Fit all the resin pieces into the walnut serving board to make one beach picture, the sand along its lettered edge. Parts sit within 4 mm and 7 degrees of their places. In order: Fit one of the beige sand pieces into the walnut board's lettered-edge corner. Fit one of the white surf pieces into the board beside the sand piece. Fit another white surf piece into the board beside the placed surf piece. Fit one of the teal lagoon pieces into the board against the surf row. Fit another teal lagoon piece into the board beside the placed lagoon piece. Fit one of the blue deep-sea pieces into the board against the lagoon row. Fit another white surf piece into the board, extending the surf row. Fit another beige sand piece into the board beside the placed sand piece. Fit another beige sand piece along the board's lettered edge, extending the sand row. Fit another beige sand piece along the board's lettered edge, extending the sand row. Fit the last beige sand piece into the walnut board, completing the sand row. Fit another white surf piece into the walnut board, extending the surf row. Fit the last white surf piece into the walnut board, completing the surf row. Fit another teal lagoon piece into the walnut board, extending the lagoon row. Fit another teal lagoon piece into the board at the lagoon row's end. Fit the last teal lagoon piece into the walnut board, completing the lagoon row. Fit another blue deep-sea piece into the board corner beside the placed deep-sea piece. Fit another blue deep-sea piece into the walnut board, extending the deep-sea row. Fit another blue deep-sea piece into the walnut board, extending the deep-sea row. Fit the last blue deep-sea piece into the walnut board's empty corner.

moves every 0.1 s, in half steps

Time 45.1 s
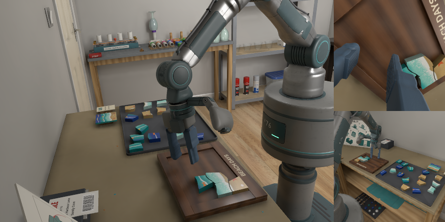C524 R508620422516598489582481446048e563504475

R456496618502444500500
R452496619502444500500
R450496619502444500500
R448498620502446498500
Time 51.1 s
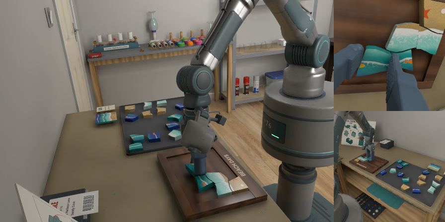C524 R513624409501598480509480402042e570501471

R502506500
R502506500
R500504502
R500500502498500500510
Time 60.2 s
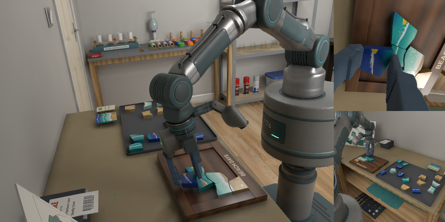C524 R510621402521598505594479525042e562521459

R500496502498500502500
hold
hold
R501498504
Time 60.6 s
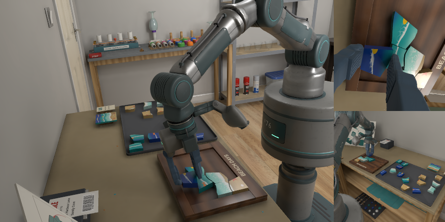C524 R510621402520598505595480525042e562521459

R501502504502498498500
R501508504
R500510502
R503506503
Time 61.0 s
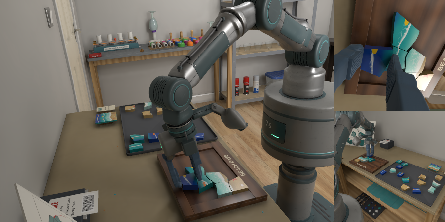C524 R510623402521598506594478526042e561523459

R505504505
R506506507
R503506505
R501506504
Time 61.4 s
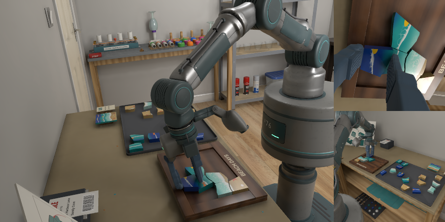C524 R510625403521598506594479526042e561522459

R503504503
R503500503500500500510
hold
hold
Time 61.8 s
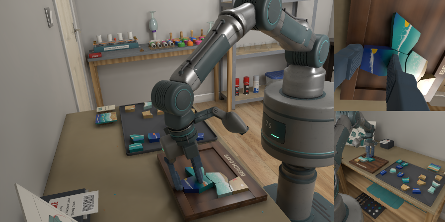C524 R511625403521598506594478526050e561523459

hold
hold
R500498502500500500492
hold
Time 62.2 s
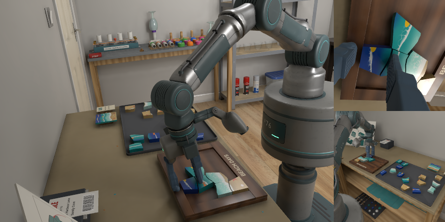C524 R510626403521598506594478526052e561523459

hold
hold
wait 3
R503498505
R502498508
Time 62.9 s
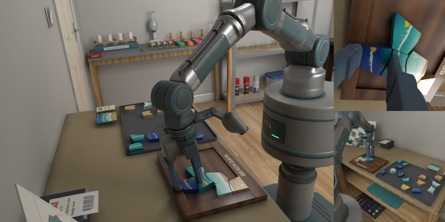C524 R510626403521598506594479526044e561523459

R501498506
hold
hold
R502484502
R501472506500500500493
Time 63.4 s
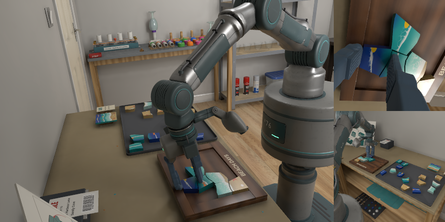C524 R510625403521598506594478526044e561522459

R496470521
R491478543
R482486578500502500500
R475492610500504500500
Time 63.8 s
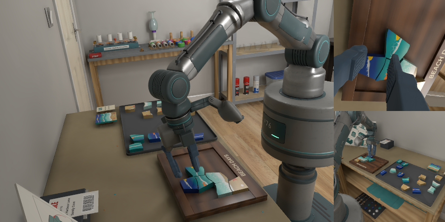C524 R508621412521598506594479525037e561516464

R469496632500506498500
R466496638500506498500
R465496641500506498500
R467496642502506500500
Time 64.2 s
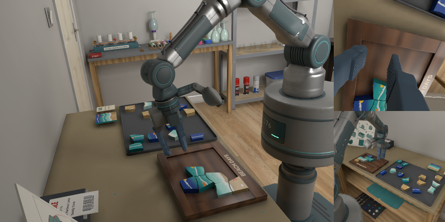C524 R501620440522598504595478521037e558508479

R467496642502506500500
R467496640502504500500
R465496641502504500500
R465498641502506500500
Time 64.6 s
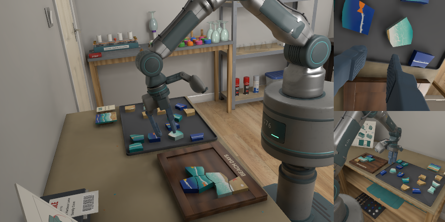C524 R493620470522597503596477518037e554504494

R465496639502506498500
R466496638502506498500
R466498638502506500500
R467498640502506500500
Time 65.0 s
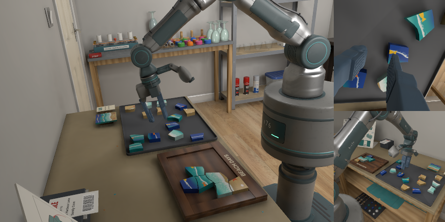C524 R485620499524597502596476513037e550505509

R466498638502506500500
R465496639502506500500
R466496636504504499500
R466498636502504500500
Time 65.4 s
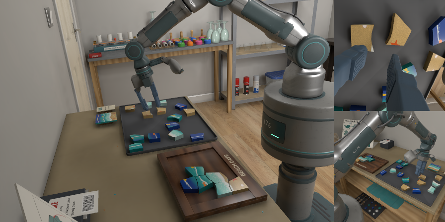C524 R477620529525597501596475509037e545510524

R467502630502506500500
R471506621502506500500
R478516589
R487520554502502502500
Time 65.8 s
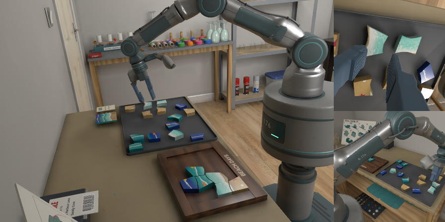C524 R471622554526597500596474506037e540520537

R494514522
hold
hold
hold
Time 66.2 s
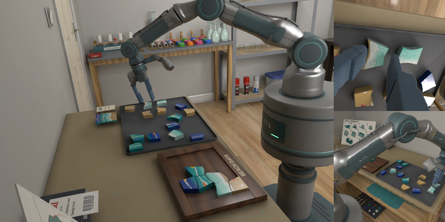C524 R470624556525597501597475505037e539522539

R502496500
hold
R502496498
R501496496
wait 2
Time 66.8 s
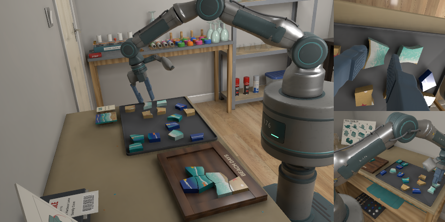C524 R469624556525597501597475505037e539522538

hold
R503510497498500500500
R503522497496500499500
R503524497
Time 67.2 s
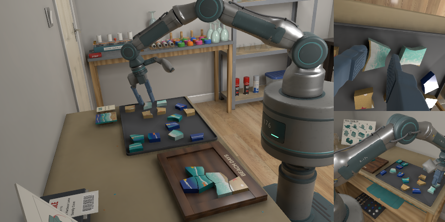C524 R470627556525597499597475506037e539523539

R502514500
R503506497
R504500499500500500491
R502498500
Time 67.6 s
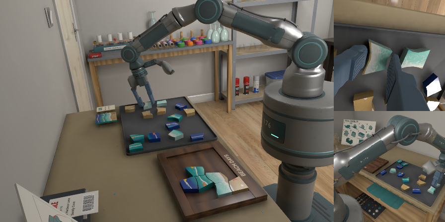C524 R470629556526597499596474506037e538525539

R502498500
hold
R503494497
R502476500
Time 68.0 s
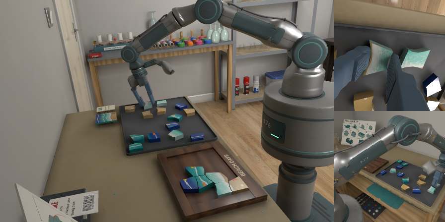C524 R470629556526597499596474506031e538525539

R503456497500502502495
R510450481500510502500
R519458457500520500500
R530474422500536500500
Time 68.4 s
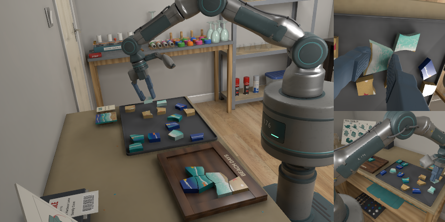C524 R472620550525597497597475496031e541518537

R542486391500550500500
R548494371500560500500
R546496363498564500500
R542498362498566500500
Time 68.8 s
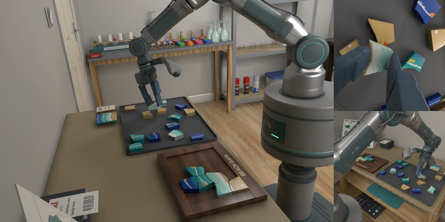C524 R481619523521597487585475454031e548506527

R540496364498566500500
R537496367498566502500
R533498370498566502500
R530498375498566500500
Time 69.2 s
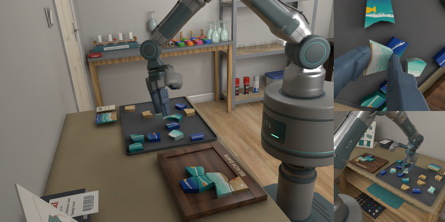C524 R489619496513597480554476419031e555498516

R529498377496566501500
R526496382497566503500
R525496386498566502500
R523496391498566502500
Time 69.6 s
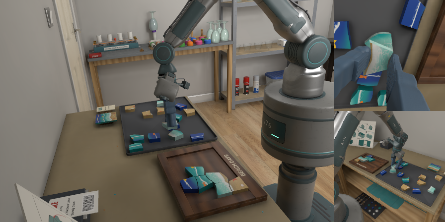C524 R494619472502597476510476404031e562493506

R524498394498566502500
R524496401498566502500
R524498405498566500500
R527498408498566500500
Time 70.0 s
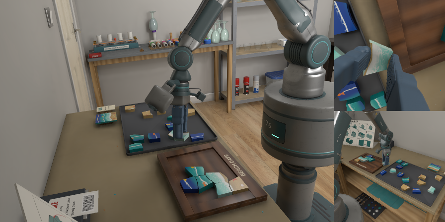C524 R499619451490597478463476410031e568490495

R528496414498566500500
R531496418498568502500
R532496421498568502500
R537496424498566500500
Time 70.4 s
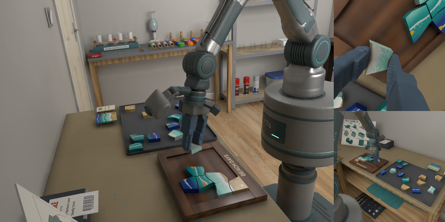C524 R506619433480597485426475438031e574490484

R538496428498566500500
R541500432498564500500
R540502440498558500500
R531504456498544500500
